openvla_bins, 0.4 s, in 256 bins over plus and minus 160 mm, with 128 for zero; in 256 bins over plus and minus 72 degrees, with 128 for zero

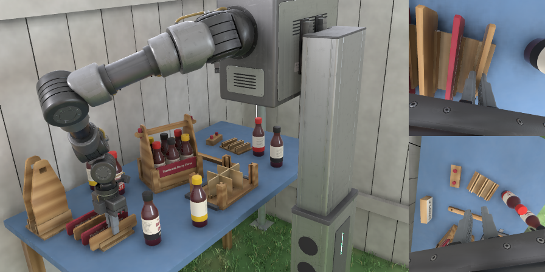R 106 -210 1745, 6 93 37, 99 -1 -14, 18. L -277 285 1220, 6 93 37, 75 20 -63, 7. Base. Camera 741, -5 -93 -37

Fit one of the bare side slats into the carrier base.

128 128 128 128 128 128 41 131 101 122 128 128 128 0 128 128 128
